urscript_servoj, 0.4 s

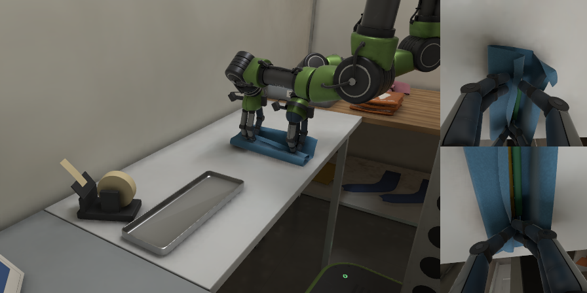R joints -47 -7 97 31 -63 126, 304 93 31, 0 0 -100, 6 -100 0, 0, tips 0 -5 147, 12 5 148, -12 5 147. L joints -6 -3 94 42 -85 97, 444 104 42, 0 -5 -100, 6 -100 5, 14, tips 0 16 145, 12 -15 147, -12 -15 146. Torso joints 727. Base. Camera -139 1041 470, 56 -73 -39, -79 -61 1
servoj([-0.8236, -0.1266, 1.6967, 0.5381, -1.1070, 2.2073]) # right
rq_move(255) # right
set_thumb([0.000, -0.005, 0.147]) # right
set_index([0.012, 0.005, 0.148]) # right
set_middle([-0.012, 0.005, 0.147]) # right
servoj([-0.1006, -0.0563, 1.6475, 0.7371, -1.4777, 1.6985]) # left
rq_move(227) # left
set_thumb([0.000, 0.016, 0.145]) # left
set_index([0.012, -0.015, 0.147]) # left
set_middle([-0.012, -0.015, 0.146]) # left
set_torso([0.727])
set_base([0.000, 0.000, 0.0000])

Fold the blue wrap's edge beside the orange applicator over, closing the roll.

servoj([-0.8215, -0.1278, 1.7039, 0.5372, -1.1138, 2.2089]) # right
set_thumb([0.000, -0.002, 0.143]) # right
set_index([0.012, 0.003, 0.145]) # right
set_middle([-0.012, 0.004, 0.145]) # right
servoj([0.2546, -0.0818, 1.4944, 1.2042, -1.7036, 1.3535]) # left
rq_move(255) # left
set_thumb([0.000, 0.008, 0.145]) # left
set_index([0.012, -0.005, 0.147]) # left
set_middle([-0.012, -0.006, 0.147]) # left
set_base([0.000, 0.000, -0.0001])
